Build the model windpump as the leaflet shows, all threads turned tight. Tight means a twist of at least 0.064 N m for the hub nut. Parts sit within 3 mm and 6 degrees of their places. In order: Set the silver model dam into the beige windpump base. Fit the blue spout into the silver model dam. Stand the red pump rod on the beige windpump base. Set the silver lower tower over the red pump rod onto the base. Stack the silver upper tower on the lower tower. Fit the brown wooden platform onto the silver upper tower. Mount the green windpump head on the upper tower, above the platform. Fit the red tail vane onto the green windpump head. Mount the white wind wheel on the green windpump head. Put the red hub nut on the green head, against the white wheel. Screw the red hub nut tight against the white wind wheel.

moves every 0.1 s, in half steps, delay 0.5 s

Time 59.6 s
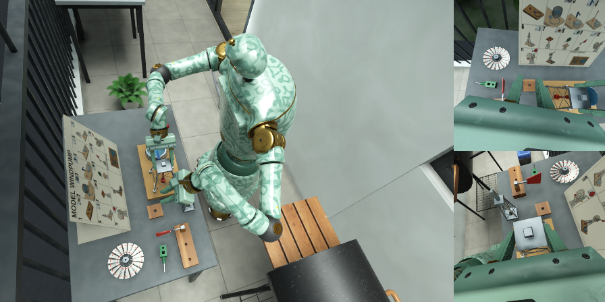C556 R487745378520577439405499468058e469719482 L488729339434574492488500599027e582719314

R499500502
R499506502
R499512502
R500516500
R500500500500500500500
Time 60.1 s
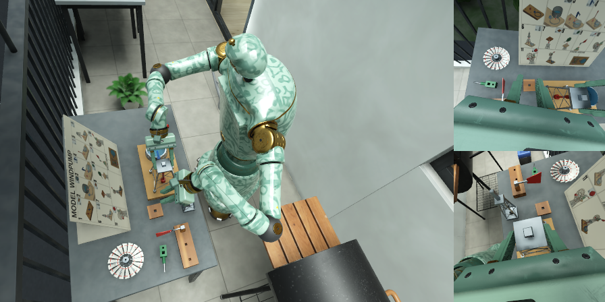C556 R486745378520577440405500468058e469719481 L488729339434574492488500599027e582719314

hold
hold
hold
hold
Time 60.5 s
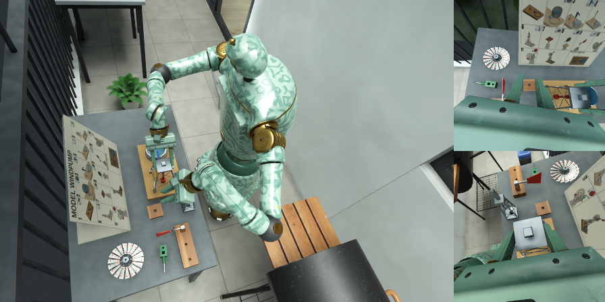C556 R486745378520577439405499468058e469719482 L488728340434574491488500599027e582719314

hold
R500498500502500499500
R501496498
R502494499
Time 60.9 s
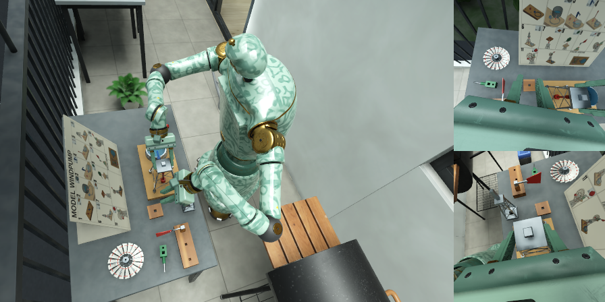C556 R486745378520577439405499468058e469719482 L488729339434574492488500599027e582719314

R503496497
R501500496
R501506498
R502508501
R502512501
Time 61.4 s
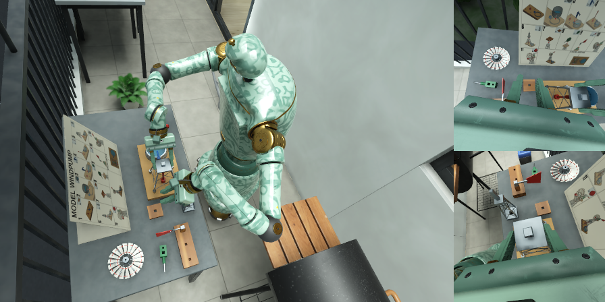C556 R486745378520577440405500468058e469719481 L488729339434574492488500599027e582719314

R500516500
R500500500500500500500
R501500498502500501500
hold
